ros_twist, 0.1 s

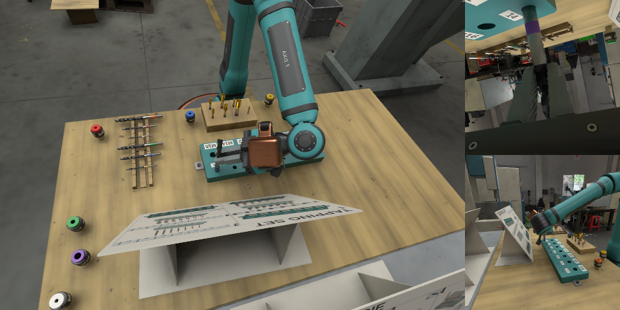R 454 -260 100, -44 -77 -47, 87 -50 0, 12. Camera 751 -438 627, -46 33 -83, 45 89 11

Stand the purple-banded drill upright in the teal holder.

twist: {linear: {x: -0.001, y: -0.001, z: -0.024}, angular: {x: 0.00, y: 0.00, z: 0.00}}
gripper: {position: 0.000}
